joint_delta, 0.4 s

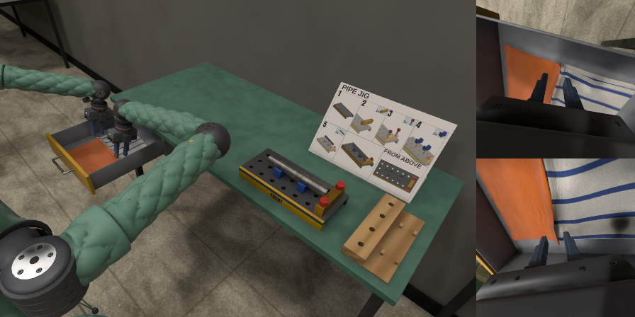R joints 93 9 -101 92 109 -77 5, 657 214 787, -28 8 -96, 92 -25 -30, 31. L joints 109 57 -122 102 103 -88 114, 717 421 789, -28 8 -96, 92 -25 -30, 31. Torso joints 514. Base. Camera -26 -710 1665, 68 35 -64, 48 -87 4

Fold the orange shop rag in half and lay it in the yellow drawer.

R581500515533493477542546 L568537529540498490510546 B500500500
